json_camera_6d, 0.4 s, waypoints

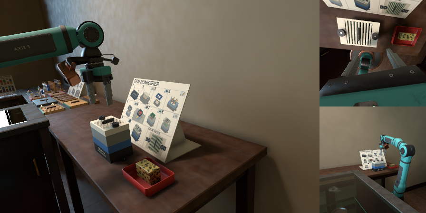R -212 -20 753, 10 96 27, 83 7 -55, 79. Camera 407, -10 -96 -27
{"arm": {"position": [-0.212, -0.020, 0.753], "rotation": [0.549, -0.280, 0.788, 0.830, 0.069, -0.553], "gripper": 0.079}}

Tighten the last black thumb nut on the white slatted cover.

{"arm": {"position": [-0.241, -0.026, 0.735], "rotation": [0.548, -0.279, 0.789, 0.831, 0.070, -0.553], "gripper": 0.110}}
